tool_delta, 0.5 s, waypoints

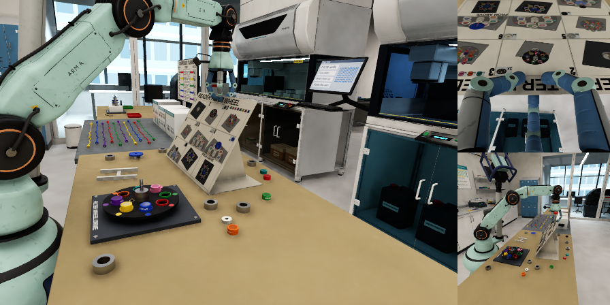R -27 68 952, 0 100 1, 2 -1 100, 27, tips 0 -22 145, 18 10 144, -19 11 144. Base. Camera 328, 1 27 96, 100 -4 0

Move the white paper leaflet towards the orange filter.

R500500500500500500498t500501501i499500502m501500503 B500500500
